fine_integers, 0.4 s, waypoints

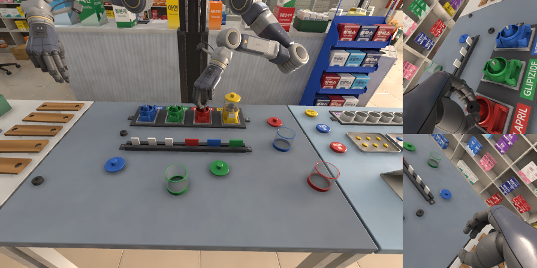R 414 -387 202, 0 0 -100, 94 33 0, 27, tips 15 26 125, 24 68 126, 6 67 125, -10 40 66, -21 39 60. L 356 50 77, 0 1 -100, -77 64 0, 17, tips 16 -31 124, 23 -64 125, 6 -63 125, -10 -40 60, -21 -39 54. Base. Camera 982 36 445, -77 1 -64, 0 100 2
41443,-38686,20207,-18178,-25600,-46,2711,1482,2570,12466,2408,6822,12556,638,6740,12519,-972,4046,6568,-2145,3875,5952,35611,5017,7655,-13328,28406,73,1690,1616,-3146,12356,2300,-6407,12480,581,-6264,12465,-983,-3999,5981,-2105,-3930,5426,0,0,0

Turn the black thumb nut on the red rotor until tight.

41506,-38789,20177,-18185,-25623,23,2675,1498,2574,12469,2405,6852,12554,620,6763,12596,-978,4139,6510,-2111,3886,5904,35611,5017,7455,-1365,31381,38,272,1738,-4933,11737,2215,-5532,12219,617,-5460,12136,-980,-4132,5662,-2121,-4069,5172,14,2,0
